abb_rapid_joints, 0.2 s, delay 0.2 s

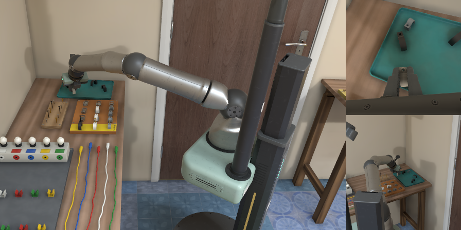R joints -24 72 -44 53 29 36 28, 841 15 45, 49 -28 -82, -51 -86 -1, 13. Torso joints 458. Base. Camera -283 1067 866, 40 -75 -53, -85 -52 8
MoveAbsJ [-24.0,72.3,-43.8,53.2,28.8,36.1,28.4], vmax, fine, tool0;
g_MoveTo 12.6;
Set_torso [457.7];
Set_base [0.0,0.0,0.0];

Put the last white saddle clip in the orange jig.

MoveAbsJ [-37.2,65.4,-51.5,76.6,30.9,33.0,37.3], vmax, fine, tool0;
g_MoveTo 6.6;
Set_base [-0.2,-0.2,0.0];
